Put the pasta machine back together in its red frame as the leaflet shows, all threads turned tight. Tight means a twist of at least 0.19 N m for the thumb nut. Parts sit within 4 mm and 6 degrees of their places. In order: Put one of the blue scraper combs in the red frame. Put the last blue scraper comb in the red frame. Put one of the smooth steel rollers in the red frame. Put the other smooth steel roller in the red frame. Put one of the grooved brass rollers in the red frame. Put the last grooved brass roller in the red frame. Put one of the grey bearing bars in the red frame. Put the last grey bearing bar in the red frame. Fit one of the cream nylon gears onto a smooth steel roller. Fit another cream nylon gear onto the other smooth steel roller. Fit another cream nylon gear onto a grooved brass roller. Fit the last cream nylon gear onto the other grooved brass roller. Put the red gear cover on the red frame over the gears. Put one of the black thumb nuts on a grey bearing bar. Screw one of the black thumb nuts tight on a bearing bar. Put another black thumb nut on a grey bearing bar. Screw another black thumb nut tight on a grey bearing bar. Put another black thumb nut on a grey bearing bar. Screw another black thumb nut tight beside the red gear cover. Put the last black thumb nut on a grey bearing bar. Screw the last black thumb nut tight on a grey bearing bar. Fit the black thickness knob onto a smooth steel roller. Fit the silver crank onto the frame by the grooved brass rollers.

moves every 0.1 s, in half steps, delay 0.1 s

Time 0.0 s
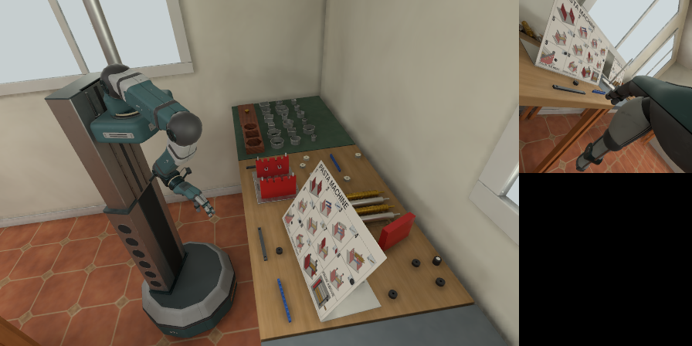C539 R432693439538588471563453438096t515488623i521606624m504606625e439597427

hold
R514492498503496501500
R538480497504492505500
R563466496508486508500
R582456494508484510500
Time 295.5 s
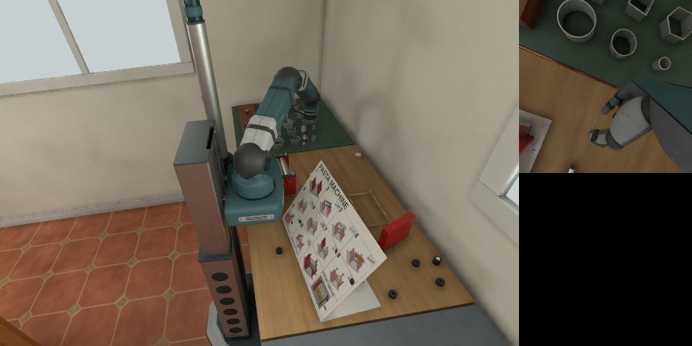C539 R545697549482571432513570570019t516523624i515571625m507543574e520593496

R592502507533504480500
R594502502532504478500
R597504494531504476500
R600506483530506475500
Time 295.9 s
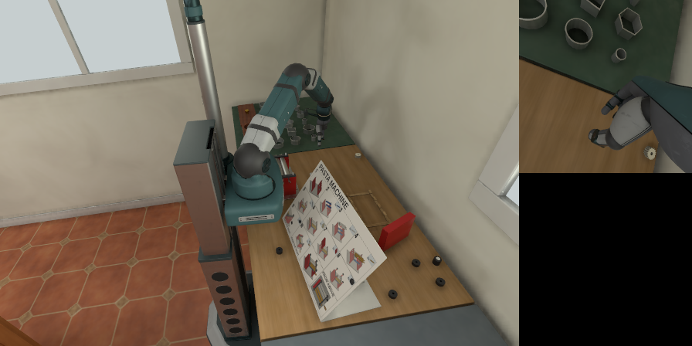C539 R565698551491587451524550583019t516523624i515571625m507543574e526589490

R602506477528506475500
R603506475527506474500
R601506476526506472500
R597506476524506471500
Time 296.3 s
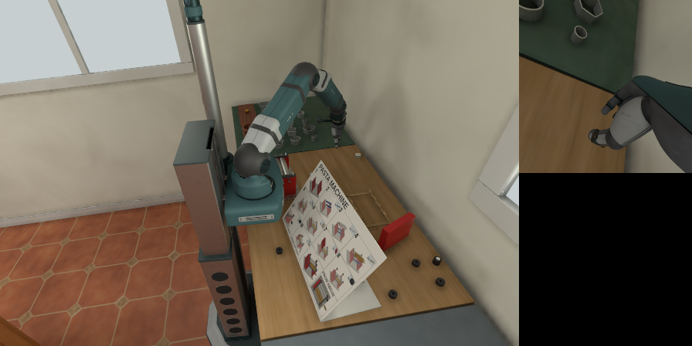C539 R587700548506595470535526590019t516523624i515571625m507543574e532587484

R592506478522506472500
R577508481517504476500
R559506485513504481500
R533504491
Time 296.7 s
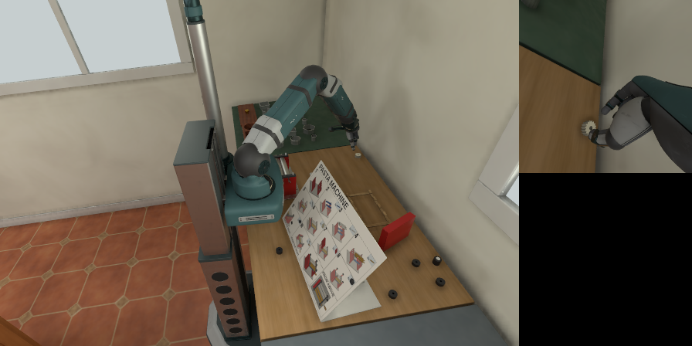C539 R608701545524596485542503591019t516523624i515571625m507543574e539590479

R511502495
hold
hold
R500526500t499495500i500505500
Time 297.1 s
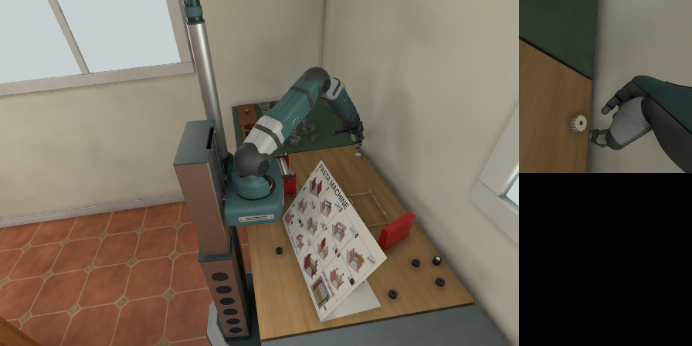C539 R611701544527595487543500590019t516523624i515571625m507543574e540590479

R498548501
R498552501
R498540501501498497500t500498500
R500530500
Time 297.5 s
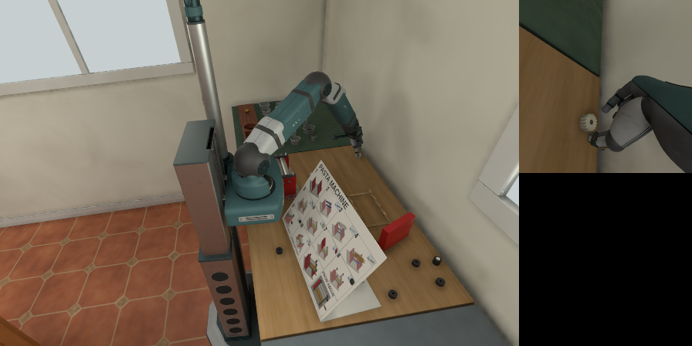C539 R611709544527595487543501590025t515519624i515575625m507543574e542595481

R500522500500500500500
R500514500
hold
hold
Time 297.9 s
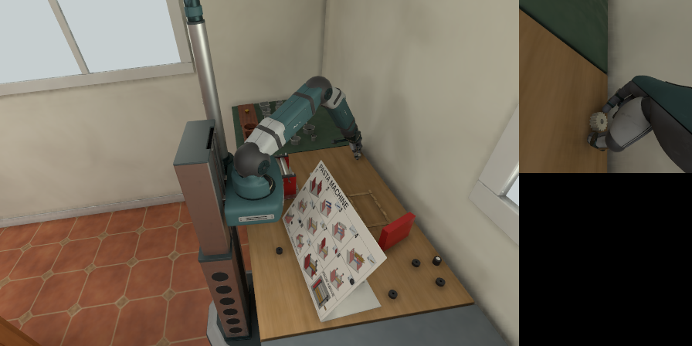C539 R611714544528595487542500591026t515518624i515576625m507543574e543599482

Rt500505500i500495500
hold
hold
Rt500504500i500495500
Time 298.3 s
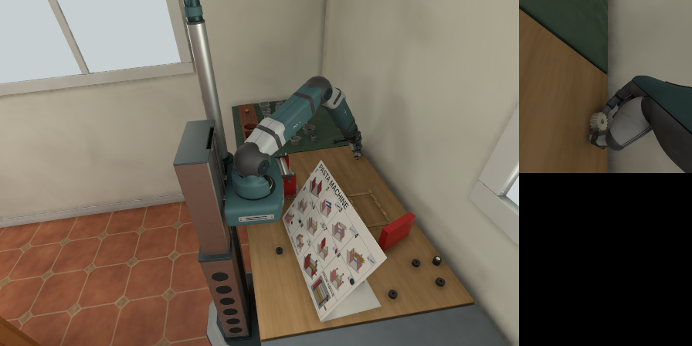C539 R611714544528595487542500591020t515523624i515572625m507543574e543599482

hold
Rt500503500i500495500
Rt500503500i500495500
Rt500503500i500495500
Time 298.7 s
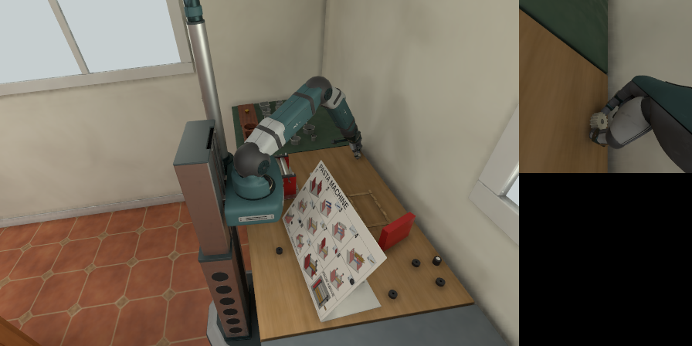C539 R611714544528595487542500591015t515525624i515568625m507543574e543599482

Rt500503500i500495500
Rt501500500i500498500
Rt501507498i502491497m499500499
Rt501514496i503484495m500500497
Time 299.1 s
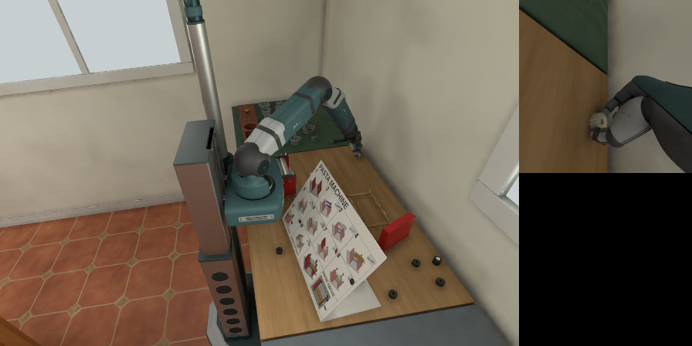C539 R611714544528595487542500591013t515526624i515566626m507543574e543599482

Rt501519494i503481493
Rt501516496i502486496m500500497
R500498500t500510498i501491498m500500497
R500488500t500508498i501493498m500500497
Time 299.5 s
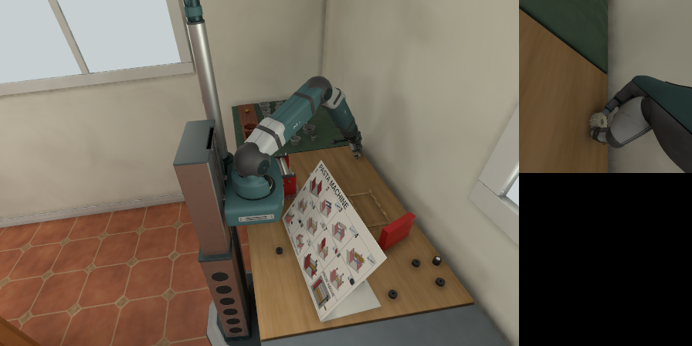C539 R611714544528595487542500591011t515528624i515564625m507543570e543599482

R500476500m500500497
R500464500m500500497
R499458498m500500497
R502454499
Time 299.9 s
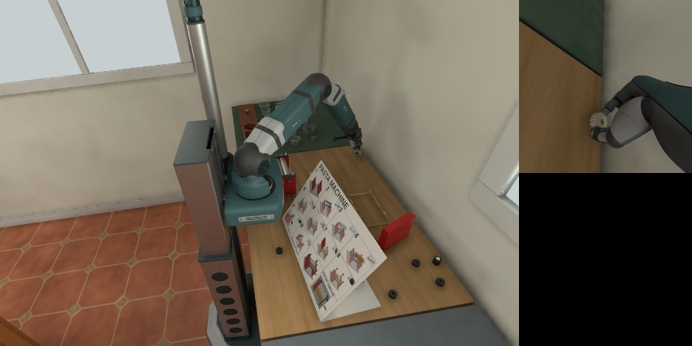C539 R611708544528595487542500591011t515527624i515564625m507543567e542596481

R500458500m500500497
R500474500
R500490500
Rt501508499m500501499
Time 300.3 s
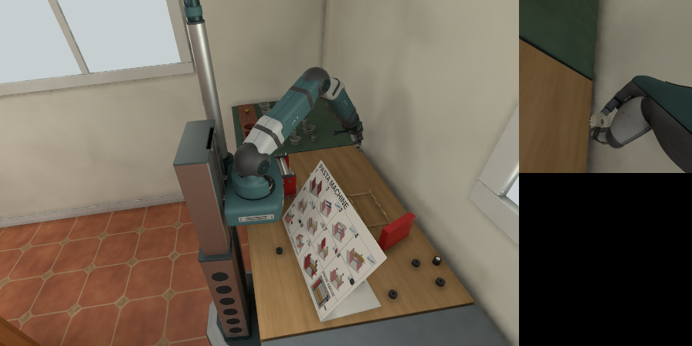C539 R611701544528595487542500591011t515528624i515564625m507543564e540590479

hold
R497498499
R482498504497496504500
R462498509491492509500
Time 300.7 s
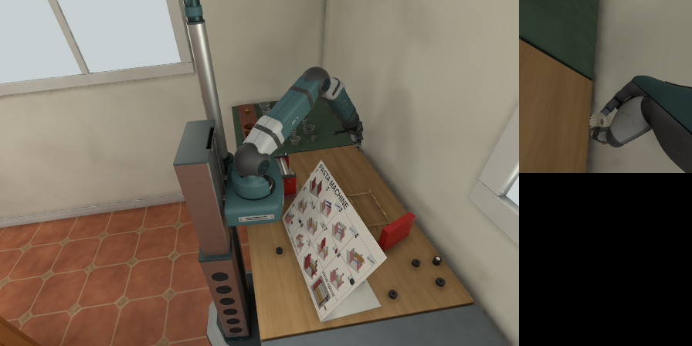C539 R610701544527595487542500591012t515527624i515564625m507544563e540590479

R441496515486488513500
R424494521483486515500
R411494523478484519500t501509498i502491498m500501500
R403496524476482520500t501511497i502489497
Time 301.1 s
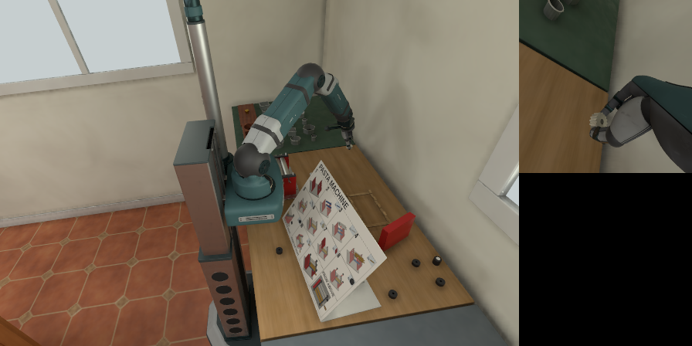C539 R597700547520596479533514593012t515527624i515564625m507544563e536588481

R401496525476480518500t501513496i502487496
R401496525474480519500t501515496i502485496
R402494518474480519500t501516495i502483495
R403496511473482517500t502518495i503481494
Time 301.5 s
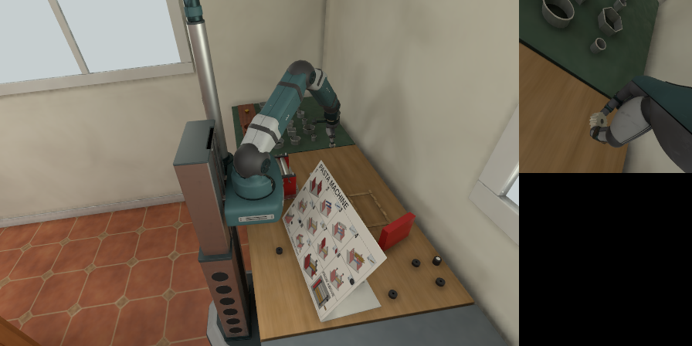C539 R574699551511592462514537592012t515528624i515564625m507545563e527586487

R403496506473482517500t502518494
R404496504472480516500
R405496501472480516500
R407496500472480516500
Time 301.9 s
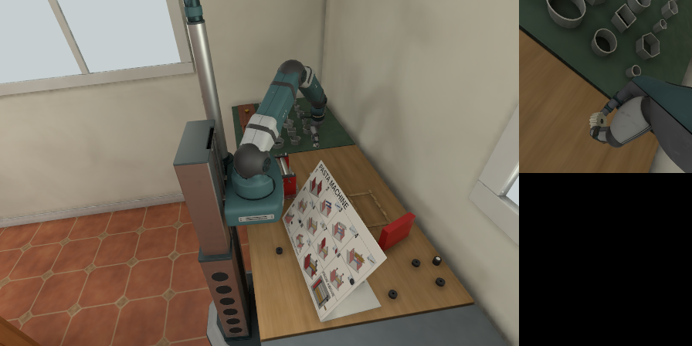C539 R556698551508585448498552585011t516528624i516564625m507545563e522587491

R408498498471480514500
R410498492473482513500
R413498484471482514500
R417498480470482512500
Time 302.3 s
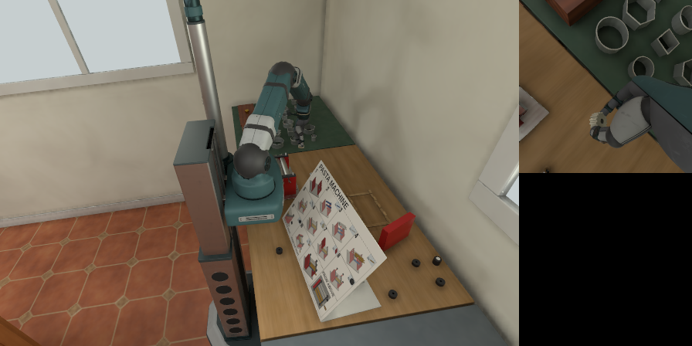C539 R537697550509574433482567572011t516528624i516564625m507545563e514589496

R419498479470480512500
R420498476470480512500
R422498475471480509500
R423500473471482509500
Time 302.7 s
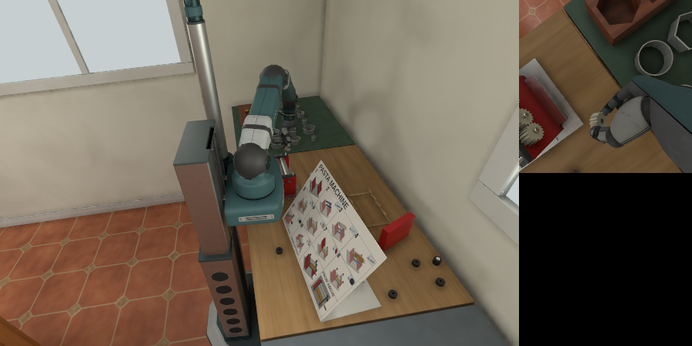C539 R519696545514559420466578552011t516528624i516564625m507545563e506593501

R427498468469482508500
R432498464469482508500
R434500460469482508500
R436500460470482508500
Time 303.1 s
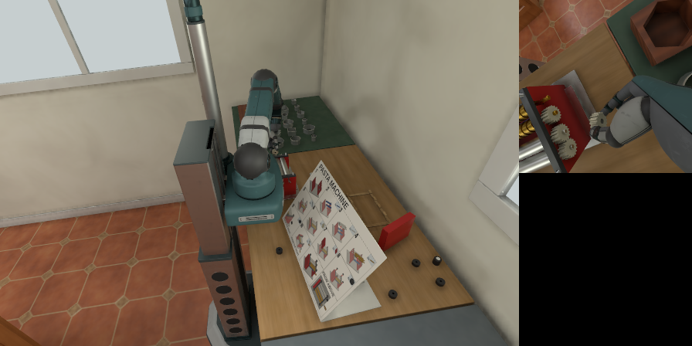C539 R503695538523542412456585529011t516528624i516564625m507545563e498597505

R439498461469482506500
R442498463471482505500
R452500470478486504500
R464500475483488502500
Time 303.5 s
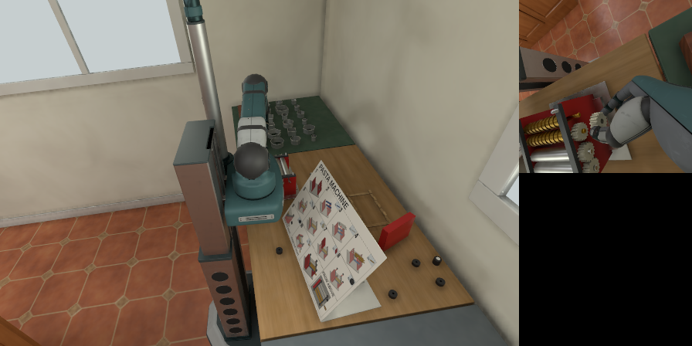C539 R491694529534524409450587504011t516528624i516564625m507545563e489602508

R481500484489494501500t501512497i502487496
Rt500507499i501492498
hold
hold
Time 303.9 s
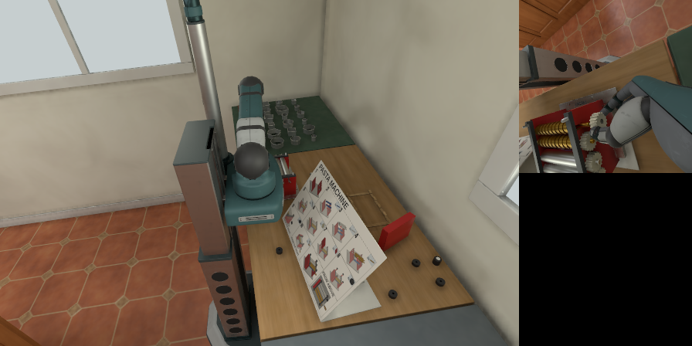C539 R487694527537518409450586497012t516527624i516564625m507545563e485604509

hold
hold
hold
R502500499
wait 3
R501498493498496505500
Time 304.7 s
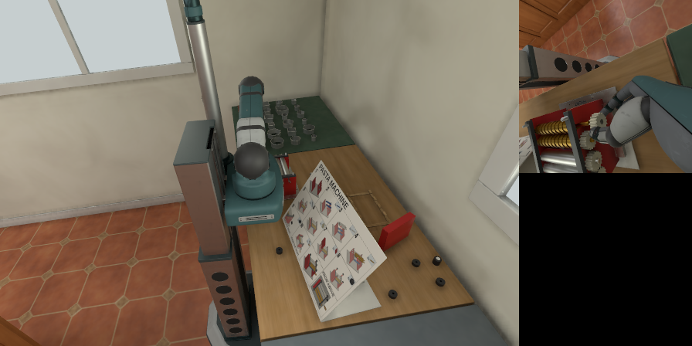C539 R487694527537518409450586497013t516527624i516564625m507545563e485604509

R501498488497492508500
R500498487496494506500
R500498487497496504500
R502498486499498503500
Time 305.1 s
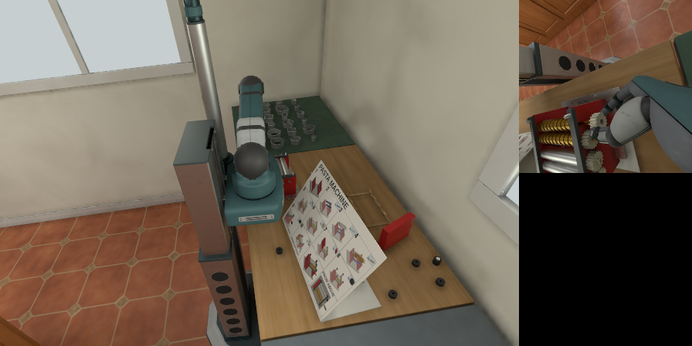C539 R488694525540518410447584494013t516527624i516564625m507545563e485603508

R502500486
R502500490
hold
hold
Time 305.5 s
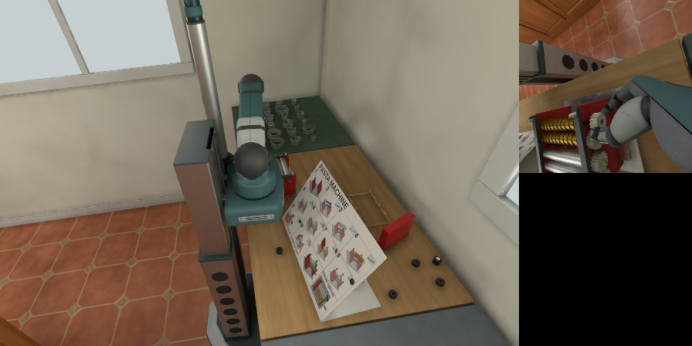C539 R488694523540518410446584493013t515527624i516564625m507545563e485601508

hold
R501500493
R502500486
R503500483
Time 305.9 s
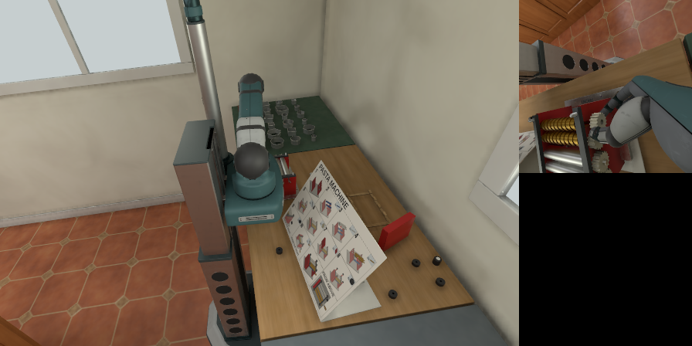C539 R488694522540518410446584493013t515527624i516564625m507545563e485601508

R501500484
R502500490
R500500496500500500500
Rt502510497
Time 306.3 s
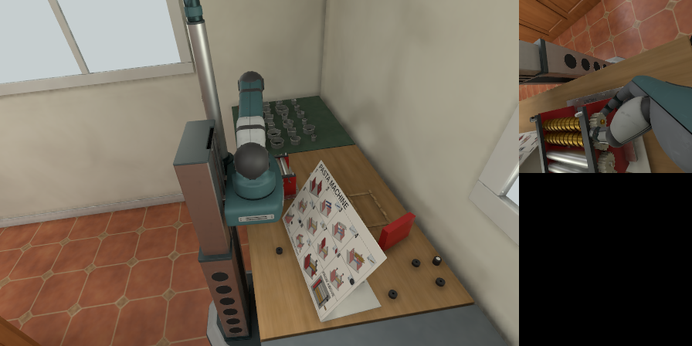C539 R488694519540518410445584493013t516527624i516564625m507545563e485599507

Rt501509498i500493498
Rt501508498i500494498
Rt500502500i500498500
Rt500499500i501501500
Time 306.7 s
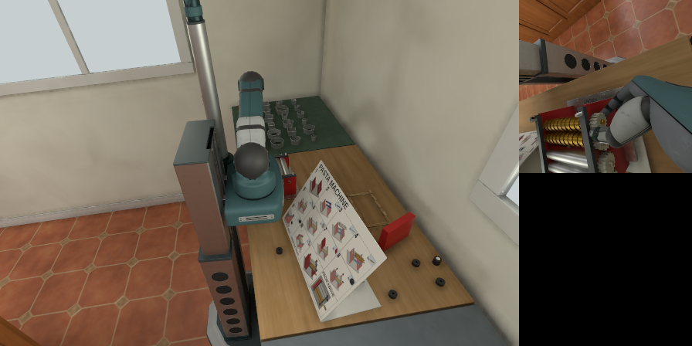C539 R488694519540518410446584493013t516527624i515564625m507545563e485599507

Rt500497500i501503500
Rt500495500i501505500
Rt500495500i500506500m500499505
Ri499504500m500498507
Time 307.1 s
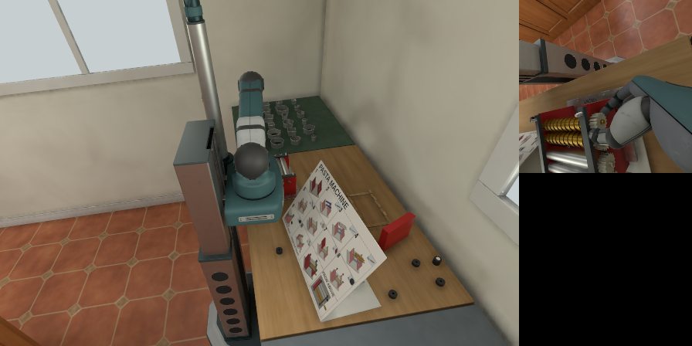C539 R488694519540518410446584493018t515523624i516568626m507545563e485599507

Rt500499500m500498507
R501500502t500501500i499501500m499500506
R499500516t500502500m499500505
R497500530m500500502
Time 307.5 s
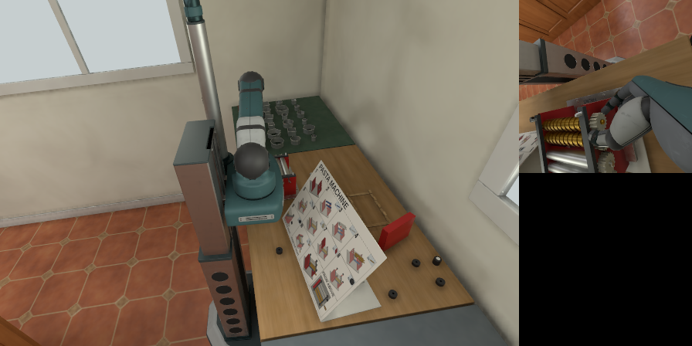C539 R488694520540518410446584493021t515521624i515571625m506543571e485599507

R494500543500498500500m500500502
R492500548i500499500
R495500531
hold
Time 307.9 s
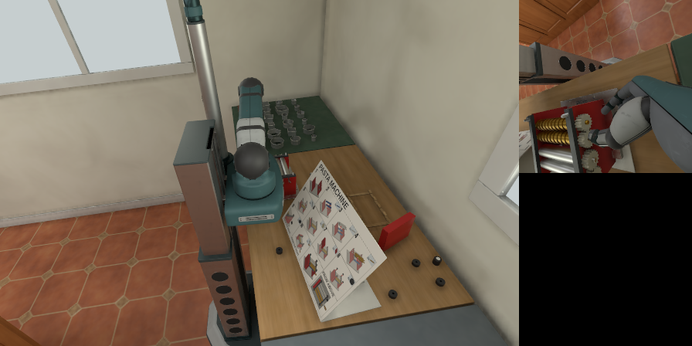C539 R487694529541519411446584492019t515523624i515571625m506543574e484605509

hold
hold
hold
Rt500496501i500505501
R500500500t499486502i499516502
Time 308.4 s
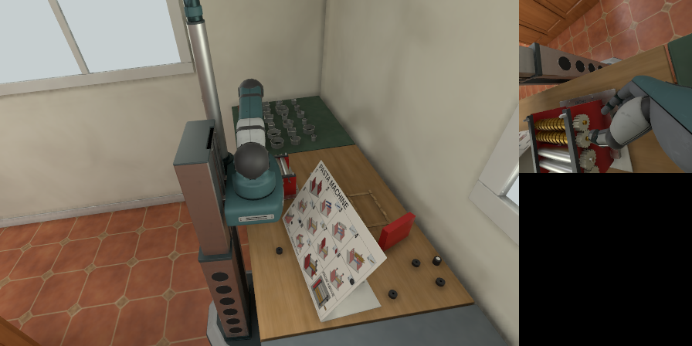C539 R487694529541518411446584492019t515523624i515571626m506543574e484607509

Rt500474501i500524501
Rt500472498i500528497
Rt500478496i501519496
hold
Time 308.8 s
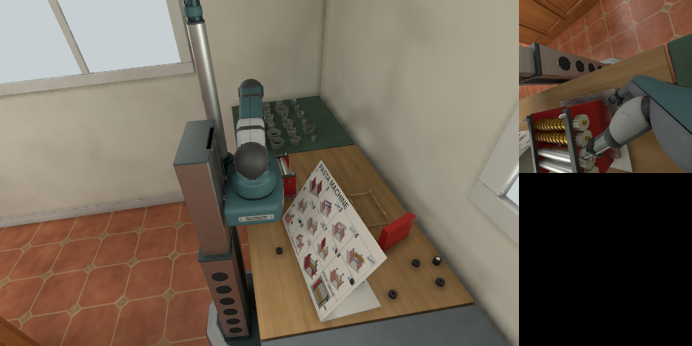C539 R487694529541518411446584492061t515496625i515600626m506543574e484607509

hold
hold
hold
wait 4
R518498500505508497500t501516502i500487501
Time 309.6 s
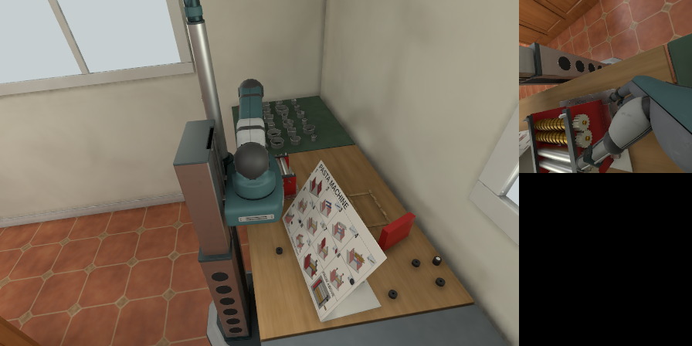C539 R487694529541518411446584492071t515487623i515603625m506543574e484607509

R538496500508516494500t501518499
R555494498511524490500t500516497i500488498
R562494499514528489500t500511490i500491489
R566492499515530486500t500511484i500489482
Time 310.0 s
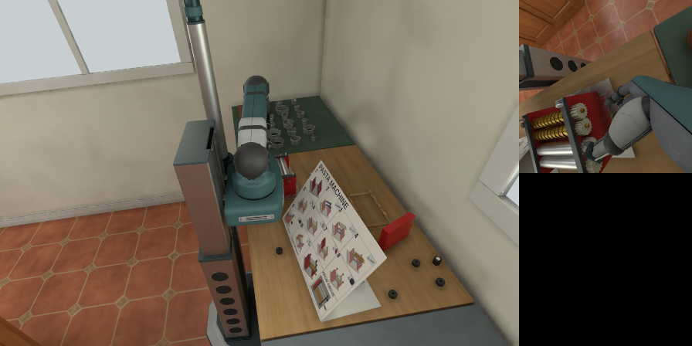C539 R497693529528524407451587507042t515507620i515586623m506543574e492602508

R567492497515532486500t501510486i501490485
R567492497515532486500t500506495i500496497
R566492495515532486500t500503499i500498501m500500499
R565494491514532487500t500502499i500497499m500501500
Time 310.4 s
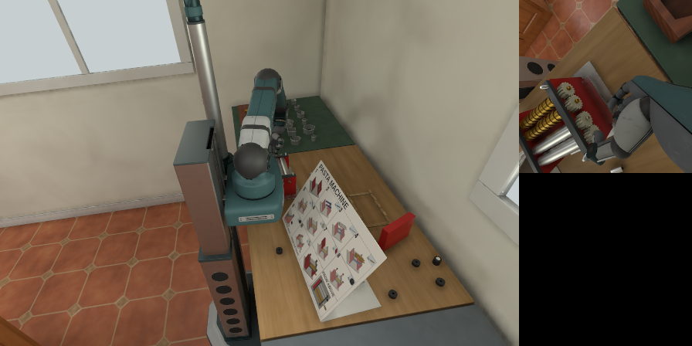C539 R509692528511531406463589525029t516517608i516578611m506543574e501597504

R565494489514532487500t500502497i500499496
R564492485513532485500t500502498i500499497m500500501
R563492483513532485500i501498499
R562492481511532486500t500504499i501493498m500500498
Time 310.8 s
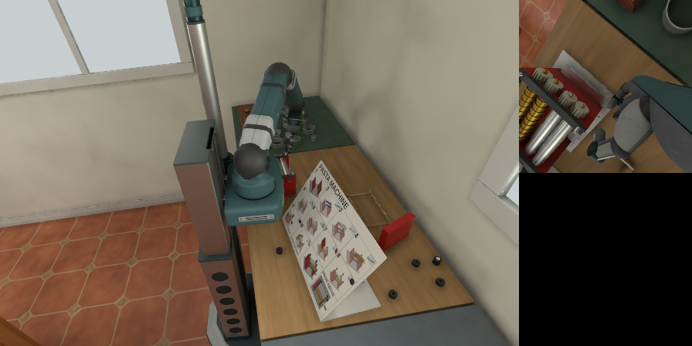C539 R523691526492540409480589541025t516519606i516575607m506544574e511590498

R562492481511532486500t500501500i500499500m500500499
R563494479511532486500m500500501
R562492477511532486500m500500501
R560492473511532486500t500499500
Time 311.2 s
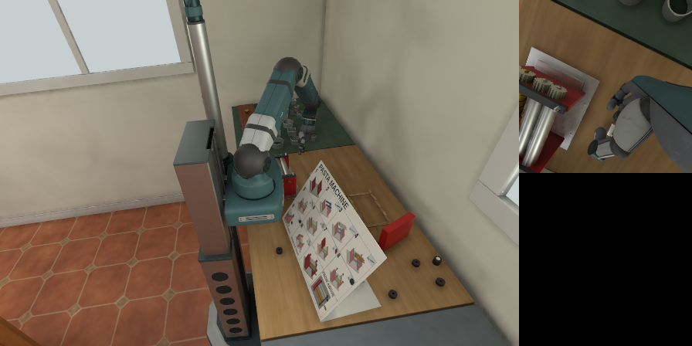C539 R536690522475549416500586550023t516521606i516573607m506544574e519584491

R559492470511534486500
R558492468511534486500
R557494466511532486500
R555494467511532486500
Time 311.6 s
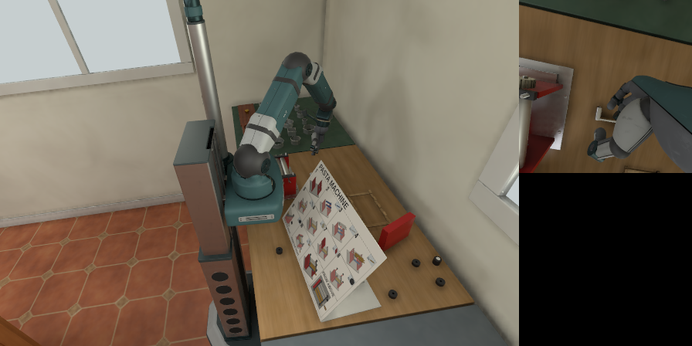C539 R549689515461558429521581554024t516520606i516574607m506544574e525578483

R557492466509534487500
R555492462509534487500
R554494461509532487500
R550494456509532487500
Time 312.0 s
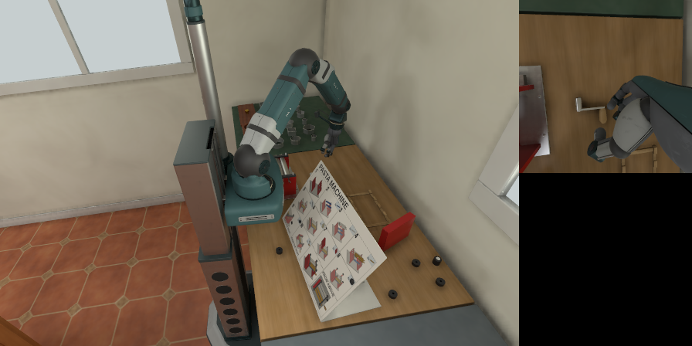C539 R560688508451567444543574552024t516520606i516574607m506544574e529574474

R547494455509534487500
R548492452509534487500
R547494451509534487500
R547494451509534487500
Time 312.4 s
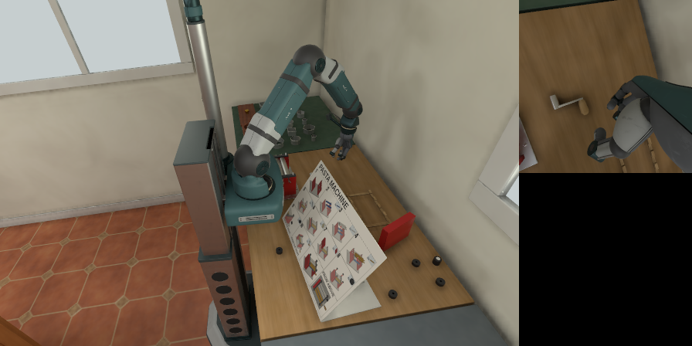C539 R571687499446575461561566543024t516520606i516574607m506544574e532569465

R546494449509534487500
R546492447508534485500
R541494443508534485500
R539494439508534485500
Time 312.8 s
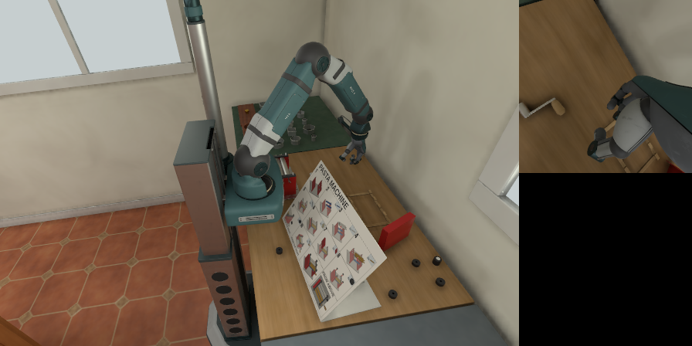C539 R581686489447582480577557530024t516520606i516574607m506544574e533565456

R537494438509534487500
R537494438509534487500
R536494436508532485500
R537494434508532485500
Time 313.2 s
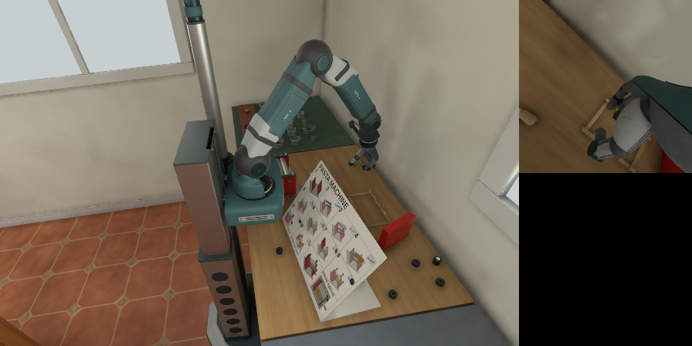C539 R589685477453588499587547512024t516520606i516574607m506544574e533562448

R534494433508534485500
R532494432508534485500
R525496428508534485500
R523496427508532485500
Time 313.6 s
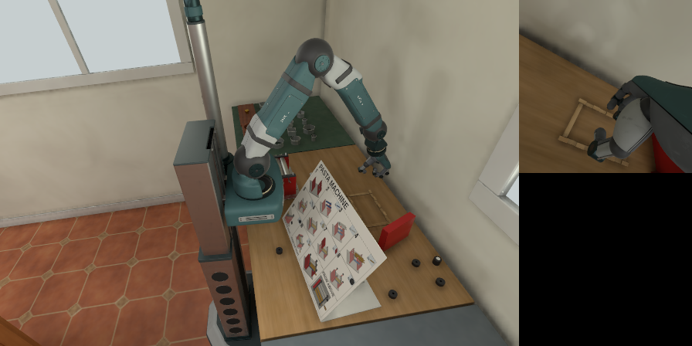C539 R596684464464592515593537492024t516520606i516574607m506544574e532559441

R522496425508532485500
R521496423508534485500
R519494424508534485500
R516494423508532485500
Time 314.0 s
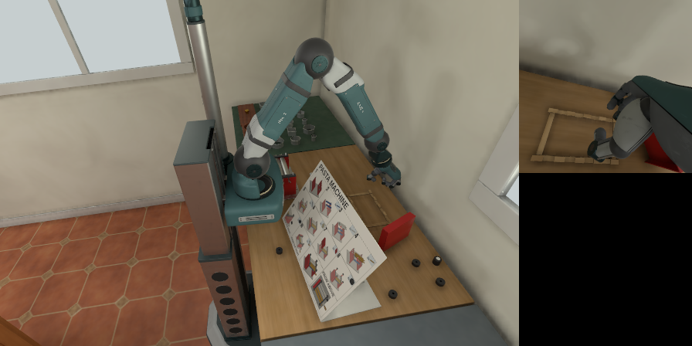C539 R601683450480594528591528471024t516520606i516574607m506544574e530557434

R516496422507532483500
R510498420507532483500
R508496419507532483500
R505496418507532483500
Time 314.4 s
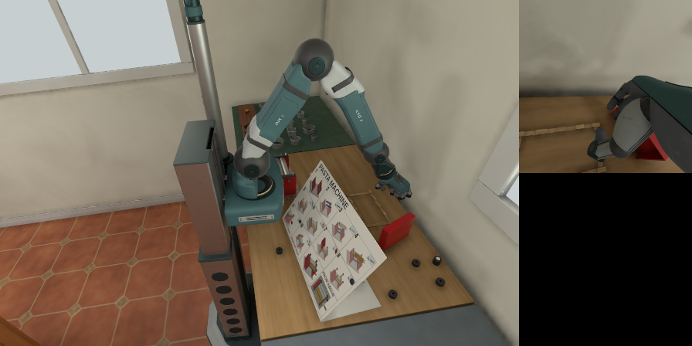C539 R605682432501593537584519449024t516520606i516574607m506544574e529556426

R500496418507532483500
R501496420507532483500
R501496424507530483500
R500498436504524485500
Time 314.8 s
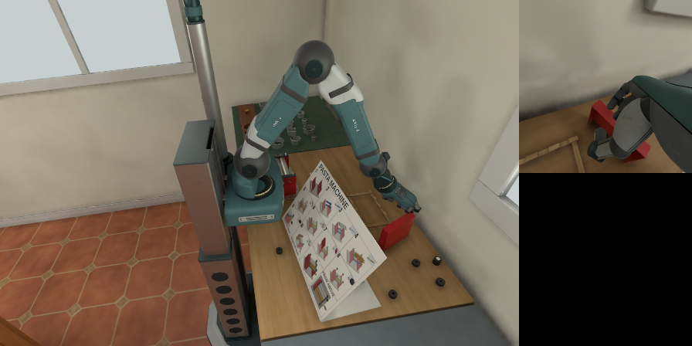C539 R607681419519590540574514434024t516520606i516574607m506544574e528556422

R500500449503518488500
R499500470502510495500
R498500487501504497500
hold
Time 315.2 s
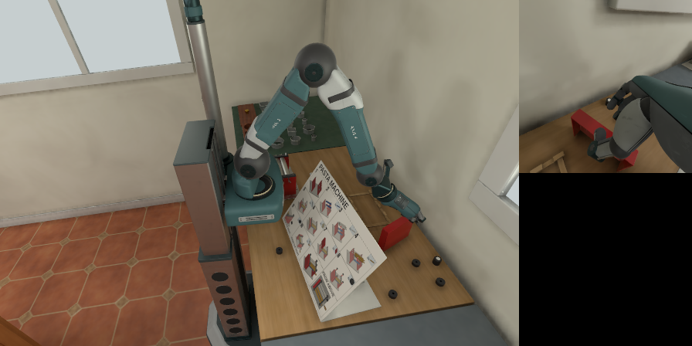C539 R607681410529587539567511426024t516520606i516574607m506544574e528557418

R499500498500500500500
hold
R500504500
R498524501
R495546503
